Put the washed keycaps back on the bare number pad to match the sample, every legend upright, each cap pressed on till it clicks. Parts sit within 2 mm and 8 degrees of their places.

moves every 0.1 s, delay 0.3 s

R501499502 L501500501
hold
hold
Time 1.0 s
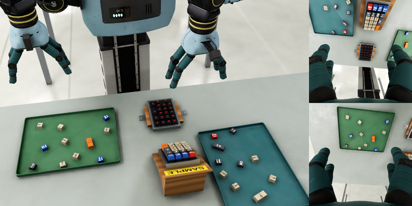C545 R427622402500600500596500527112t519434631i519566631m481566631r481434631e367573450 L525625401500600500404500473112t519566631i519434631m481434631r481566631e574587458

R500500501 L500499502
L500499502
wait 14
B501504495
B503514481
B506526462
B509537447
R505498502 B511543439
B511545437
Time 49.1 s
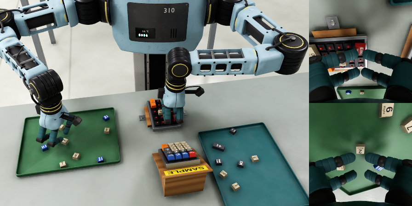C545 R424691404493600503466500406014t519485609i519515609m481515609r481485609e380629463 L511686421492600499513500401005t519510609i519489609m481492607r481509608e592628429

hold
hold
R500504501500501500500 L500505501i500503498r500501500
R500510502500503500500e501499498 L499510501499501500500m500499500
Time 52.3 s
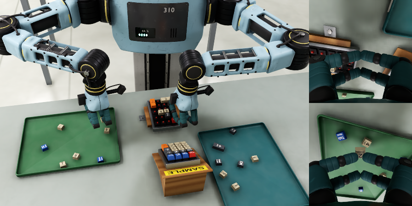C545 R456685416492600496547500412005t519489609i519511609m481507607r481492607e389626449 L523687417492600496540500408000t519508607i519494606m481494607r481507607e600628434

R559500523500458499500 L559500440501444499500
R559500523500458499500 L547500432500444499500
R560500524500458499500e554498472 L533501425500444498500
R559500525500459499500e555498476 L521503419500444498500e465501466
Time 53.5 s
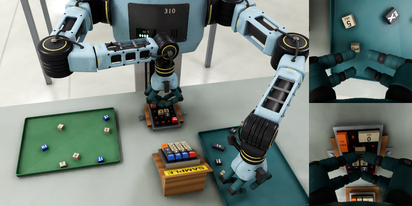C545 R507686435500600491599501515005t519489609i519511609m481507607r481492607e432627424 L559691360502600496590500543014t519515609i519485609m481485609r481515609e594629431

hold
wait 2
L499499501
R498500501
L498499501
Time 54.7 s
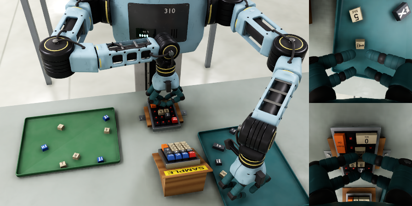C545 R508686436501600491599500517005t519489609i519511609m481507607r481492607e433628424 L558691358503600494589500546014t519515609i519485609m481485609r481515609e591629429

R501512501 L498513503499503500500
R500510501 L498512502
L499508502
Ri500497498 Lt500495500i500505500m500505500r500495500
R499499501t500501500i500499499
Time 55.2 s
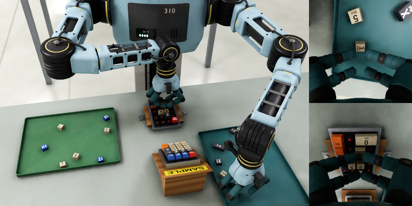C545 R508688436501600491599500517005t519489609i519511609m481507607r481492607e433629424 L558693358503600494590500544014t519515609i519485609m481485609r481515609e591630429

R499496501t500499500i500501500m500501500r500499500 L499500501t500497500i500503500m500503500r500497500
R500494501t500497500i500503500m500503500r500497500 Lt500498497i500503497m500503497r500497497
R500494500t500501500i500499500m500497502r500503502
Rt500501500i500499500 Lt500496498i500505497m500504498r500496498
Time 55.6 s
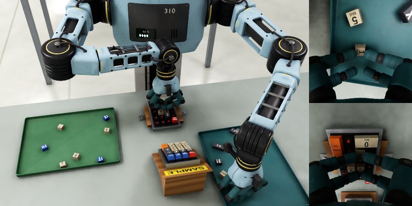C545 R508690436501600491599500517006t519489609i519511609m481507607r481492607e433630424 L558695358503600493590500543009t519512610i519487609m481488609r481512609e592631430

R499499501t500500499i500499499 Lt500497500
R499502501t500503498i500496498m500497498r500503498 L500499501
R499504501t500508495i500489493m500491492r500509492 L500498501t500497499i500505498r500498499
R499507500t500504500i500495500m500498499r500503499 L499495501i500507497m500502499r500498499
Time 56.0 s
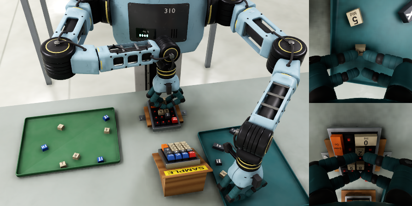C545 R508688436501600491599500517006t519489609i519511609m481507609r481493609e433629424 L558695358503600493590500543006t519511607i519489608m481491607r481509607e591631429

R499509501t500503502i500497502 L499492502500501500500t500496498i500507496m500503498r500497498
R499509501t500500501i500499500m500497498r500503498 L499487506500503500500t500495497i500508495r500497498
R499507501t500505496i500491493m500489491r500511491 L498484513500507500500m500504498r500496498
Rt500509492i500485487m500483484r500517484 L496482526500513500500i500507496m500502499r500498499
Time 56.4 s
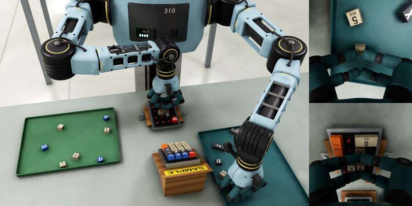C545 R508689436501600491599500517000t519493607i519506607m481506609r481494609e433629424 L558695358503600494590500543005t519511609i519489609m481493607r481507607e591631429

R500504501t500510493i500485488m500482484r500518484 L494481538500520500500t500496498i500506497m500501500r500499500
R500496501t500509494 L492481551500527500500t500497498i500505497
R499489501r500517485 L489483559500532500500t500498499m500499500r500501500
R494486497499505500500 L486488564500535500500i500504497m500499500r500501500
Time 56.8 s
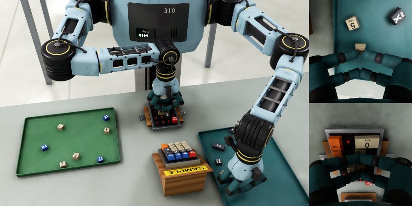C545 R508691436501600492599500517000t519494606i519504606m481505608r481495609e433630424 L557691361502600493593500537005t519510609i519489609m481494606r481506607e595629431

R485486492499511500500m500484485r500516485 L483493566501536500500m500499501
R469491481500522500500t500505497i500492493m500489490r500511490 L478497565501537499500r500501501
R454496471500533500500t500497500i500502499m500501497r500500497e455495512 L475499564501537499500e514497513
R439499461501545500500t500491502i500510502m500509500r500491500e442497519 L470500562501537500500t500499499
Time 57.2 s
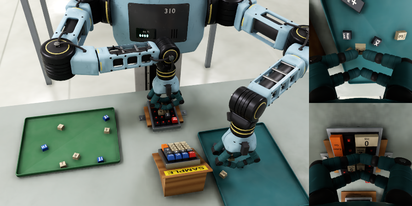C545 R508689435501600491599500516000t519494607i519504607m481504609r481495609e433629424 L554685378500600491600500506005t519510609i519489610m481493607r481507607e606627439

R429500456500552500500i500510502m500510500r500491500e440496525 L467500560502537500500i500503498
R424500454500557500500m500508501 L463500559502537500500
R422500454500559500500m500504501r500496501 L459500557501537500500
R422499454500560500500 L456499555501537500500t500498499r500499499
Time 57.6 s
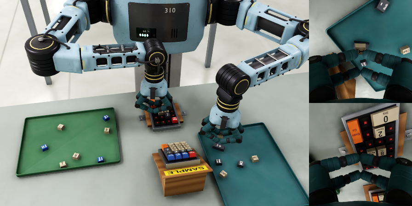C545 R496687427499600492599500484000t519491607i519507607m481507608r481493608e420628427 L546684398497600491594499466005t519511609i519489609m481492608r481508608e612626445

R423500455500560501500 L452500553501537500500i500504497m500501499
R424500456500560501500 L449500551501537501500
R427501457500559501500e477497522 L447500550501536501500
R433505460500555501500 L450502546501534501500e455502470
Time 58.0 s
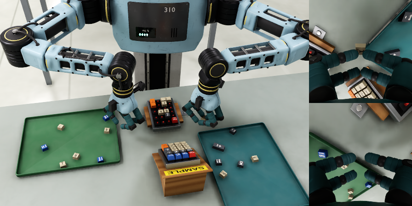C545 R471687412495600495570499428013t519485609i519515609m481515609r481485609e401628437 L534684417495600493572499431005t519511609i519489609m481492608r481508608e610626443

R442509465499549501500 L455504541501530501500i500503498e454500473
R456510473499538501500 L465504532501524501500e462501481
R470509482499526501500e497507504 L475504523501517501500
R484504490499515500500e500502500 L486502513
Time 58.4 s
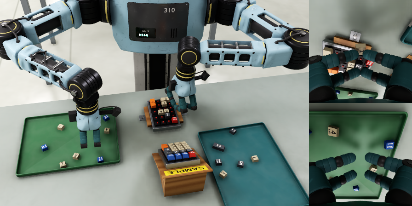C545 R448687397493600500511501401013t519485609i519515609m481515609r481485609e392627446 L517685432492600496540499408005t519511609i519489609m481492607r481508607e598627433

Re500502500
hold
hold
hold
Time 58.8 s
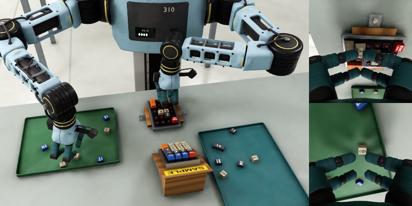C545 R436690390493600502476501403013t519485609i519515609m481515609r481485609e391628447 L507686440492600498519500402005t519511609i519489609m481492607r481508607e587628427

hold
hold
R502499501 L502500501
hold
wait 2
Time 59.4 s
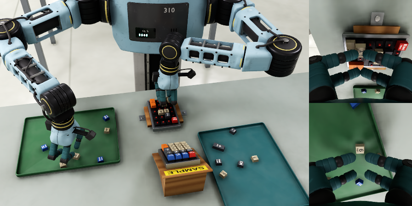C545 R435691390493600502474500404013t519485609i519515609m481515609r481485609e390628448 L507686441491600499518501402005t519511609i519489609m481492607r481508607e587628427

hold
R500505501500499501500 L499505501499501500500
R499511501500498501500 L498510501
R499514501 L498512501
R500512502 L499511501
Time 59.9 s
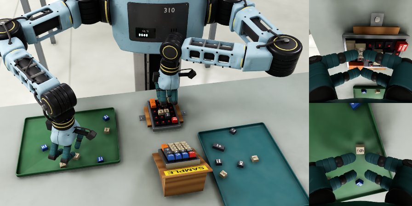C545 R435690390493600502474500404013t519485609i519515609m481515609r481485609e390628447 L507686441491600499518501402005t519511609i519489609m481492607r481508607e587629427

R500508502 L500507501
Rt500505500i500495500m500495500r500505500 Li500502499
L501499501t500499500i500501500
Rt500501500i500499500m500499500r500501500 L501496500t500501500i500499500m500499500r500501500
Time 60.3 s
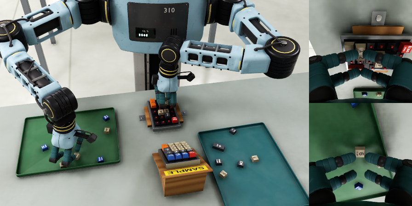C545 R435694390493600502475500403013t519485609i519515609m481515609r481485609e391629447 L506690441491600498517500401005t519511609i519489609m481492607r481508607e586630427

Rt500501498i500496497m500497497r500503497 L501495500t500503500i500498500m500497500r500503500
R500501500 L501495501t500499500i500500501m500503502r500497502
Rt500503499i500496498m500496498r500504498 Lt500499500i500501500
R501500501i500497499 Lt500499500i500501500
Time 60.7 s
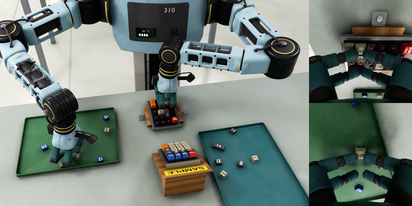C545 R435695390493600502475500403008t519488609i519512609m481511609r481489609e391630447 L507690441491600498517500401006t519511609i519489609m481492607r481508607e586630427

R501499501t500503499i500496498r500502499 L501501501t500497498i500505497m500503498r500497498
R501498501i500495497m500498499r500502499 L501504500t500492494i500512492m500510491r500490491
R501495501t500504498i500494497m500497499r500503499 L501507500t500489491i500516487m500515485r500485485
R501492501i500493496m500497498r500503498 L501509501t500490492i500514488m500516484r500484484
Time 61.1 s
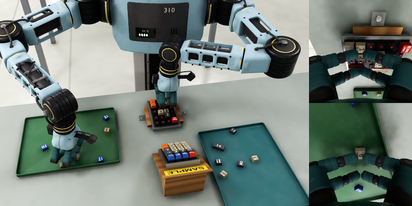C545 R435695390493600502475500403006t519489608i519511608m481508606r481492607e391630447 L507689441491600498517500401006t519511609i519489609m481493610r481507610e586630427

R504487504500499500500t500505497m500497498r500503498 L500509501t500492495i500512491m500516486r500484486
R509484507500498500500t500506497i500491495m500496498r500504498 L500507502t500492495
R519482514500497500500i500491494
R528481520500495500500t500505497i500491494 L501504502r500485486
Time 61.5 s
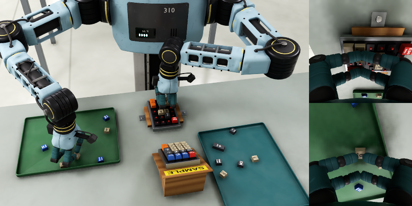C545 R435694390493600502475500403006t519489608i519511609m481507606r481493606e391629447 L507691441491600498517500401000t519506605i519496605m481495608r481505607e586631427

R538482527500493500500t500504497i500492495m500498499r500502499 L501497502
R544483531501492501500t500503498i500493496m500499500r500501500 L501490501
R548488534501491501500i500494496m500501500r500501500 L506486495500499501500
R549492535501491501500i500495496r500499500 L513485487499498502500
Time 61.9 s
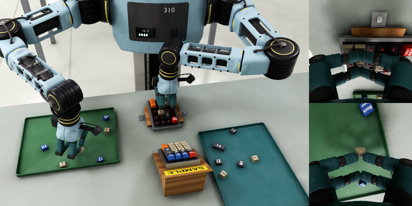C545 R440689393493600501478500402005t519490609i519511609m481506606r481494606e391628447 L507691441492600498517500401000t519505605i519496605m481495608r481505608e586631427

R550497535500490500500t500502499i500496497 L525489472499497504500t500496497i500507494m500510491r500490491e538493518
R550499535500490500500r500499500 L537494458499495506500t500503501i500497500m500499498r500501498e550493528
R550500535500490500500e524499479 L547497442498494508500t500509503i500490503m500491501r500509501
R550500536501491500500i500495497r500501500 L553498430497493509500i500490503m500490501r500509501
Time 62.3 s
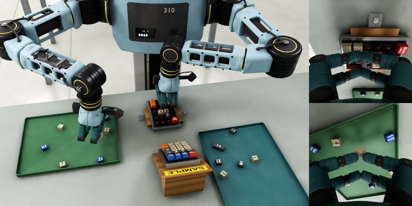C545 R454685403491600501488500401005t519489609i519511609m481507607r481493607e394627443 L508688439491600498518500402000t519506606i519496606m481495608r481505608e588630428

R549499536501491500500 L553497422497492510500
R549500536501491500500 L550498417497492509500m500496501r500504501
R549500535501491500500 L544498412496492509500t500501500
R548500534500491499500 L538499410496492509500
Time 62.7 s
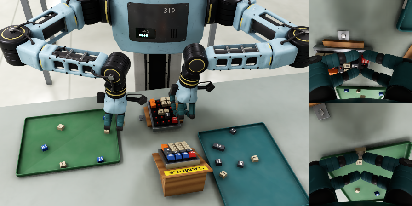C545 R470685414491600499499499400005t519489609i519511609m481507607r481492607e402627437 L521686423483598496523500403008t519513609i519488608m481489608r481511608e605627438

R544501532500491499500 L531503414495492509500
R539502529500492499500 L525508423495493508500
R530503523501494500500i500496497e533502490 L517510440496494506500
R521504517501496500500m500500501r500499500e523499493 L510508458497496504500
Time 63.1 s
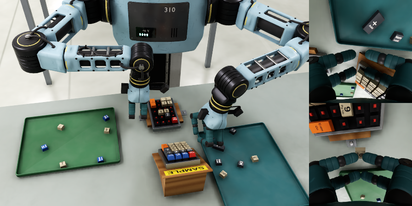C545 R486685426490600499509500400005t519489609i519511609m481508607r481493607e415628429 L536686395473596492531501405013t519515609i519485609m481485609r481515609e612629445

R511503510e512499497 L504505477e492503493
R504501505500499499500
L498499497498499500500
hold
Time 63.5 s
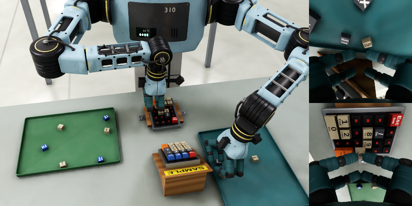C545 R497686433490599499517500401005t519489609i519511609m481508607r481493607e427629425 L543688373466593487537501407014t519515609i519485609m481485609r481515609e608632441

R499500501
hold
hold
hold
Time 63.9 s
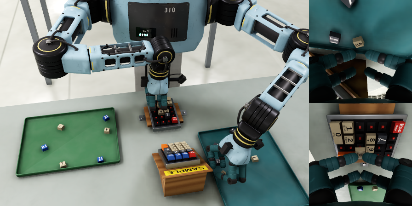C545 R499686434491600498517500402005t519489609i519511609m481508608r481492607e428629425 L544689370465593485539500408014t519515609i519485609m481485609r481515609e607632440

R498500501 L498499502
hold
hold
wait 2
R500505502 L497501502t500495500i500505500m500505500r500495500
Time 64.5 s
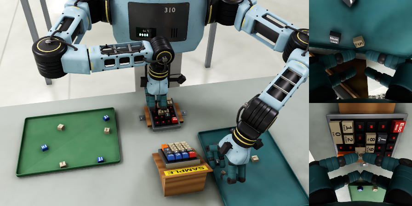C545 R498686434491600499517500402005t519489609i519511609m481508608r481492607e428629425 L543689370466593485539499408014t519515609i519485609m481485609r481515609e607632440

R500510502500501500500 L496503502501500500500
R500512502 L496506502t500495500i500505500m500505500r500495500
R500510501 L497508502t500495500i500505500m500505500r500495500
R499506501 L499509501t500495500i500505500m500505500r500495500
Rt500502499i500497498 L500509501t500495500i500505500m500505500r500495500
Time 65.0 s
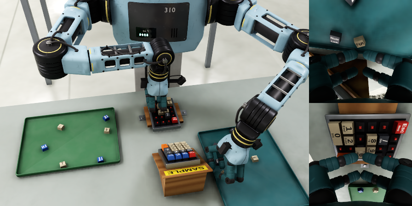C545 R498688435491600499517500401005t519489609i519511609m481508608r481492607e428629425 L543690370466593485539500408006t519511609i519489609m481489609r481511609e607632440

R499499501t500501500i500499500 L501507501t500498498i500502498m500503498r500497498
R499496501t500499500i500501500m500501500r500499500 L503504500t500495496i500508494m500508494r500492494
R499494501t500497500i500503500m500503500r500497500 L508503499t500491492i500514488m500514487r500486487
R499494501t500501500i500499500m500496502r500503502 L514502497t500489491i500517485m500517484r500483484
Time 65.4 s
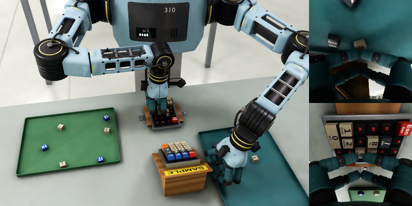C545 R498690435491600499516500401005t519489609i519511609m481508608r481492607e428631425 L542692370465593486539500408000t519506609i519493609m481493610r481507610e606633440

Rt500501500i500499500m500496502 L517501496i500516486m500516485r500484485
R499499501t500501500i500499500m500496501r500504501 L518501495
R499501500t500503498i500496497m500497497r500503497 L515501496r500485486
R499504500t500508495i500489492m500490491r500509492 L511500497
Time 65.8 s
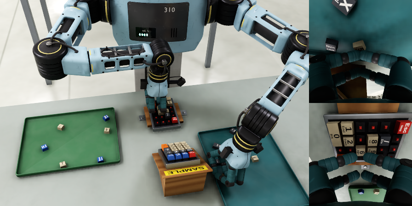C545 R498688435491600499517500401007t519488609i519512609m481507609r481492609e428630425 L545693370466593486539500408000t519504607i519495607m481495608r481505608e607633440

R500507500t500511491i500484487m500485485r500515486 L506497499
R500509501t500510492i500485488m500484484r500516485 L503493500i500515487m500515486
R500509501t500508494i500488491m500484486r500516486 L499488501t500495496i500510492m500510491r500490491
R499507501 L497484502t500504499i500499498m500499497r500501497
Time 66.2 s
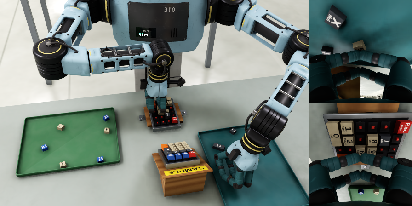C545 R498689435491600499516500401000t519494607i519505606m481505608r481494608e428630425 L550693368466593486539500408000t519504607i519495607m481495608r481505608e608633441

L497487502500499499500t500510502i500491502m500491501r500509501
R499502501 L498493501501497498500t500509502i500490502m500491502r500510502
R499496501 L500499499502494495500m500493502r500508502
R498489501500501500500 L500501498503492493500i500496501r500504501
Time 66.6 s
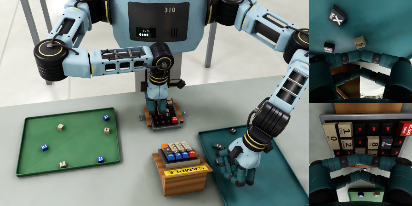C545 R498691435491600499517500401000t519495605i519504605m481504608r481495607e428631425 L550689368466593486539500408000t519507607i519494607m481493607r481506607e608632442

R493486498500503500500 L501501498505489490500m500498500
R486486492499507500500 L502501499506487489500
R471491483500515500500t500504497i500493495m500490491r500510491 L502501499507485488500
R457495473500523500500t500497501i500503501m500501498r500499498 L502501499507485488500
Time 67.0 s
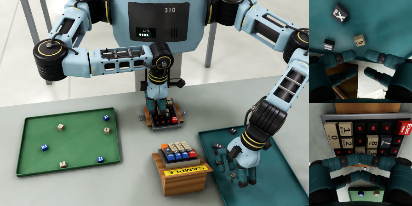C545 R498690434491600499516500401000t519494606i519504605m481504608r481495608e427631425 L550689368471595486545500411013t519515609i519485609m481486609r481515609e607631440

R443498464500530500500t500492502i500510503m500509500r500491501 L502502499507485489500
R434500457500535500500t500492502i500510503m500510501r500491501 L501502499507487490500
R430500454500538500500t500494502r500493502e447497532 L501501500505490493500
R428500452499539500500e451495534 L501500500504493495500
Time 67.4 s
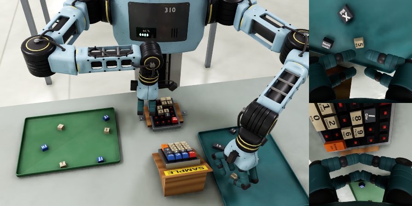C545 R489687428491600500499500400000t519492607i519506606m481506608r481493607e419630427 L551690367485598490559501419014t519515609i519485609m481485609r481515609e603629436

R428499451499540500500i500502501e461494531 L501500501
R428499451499540501500
R429499450499540501500
R430500450499539501500
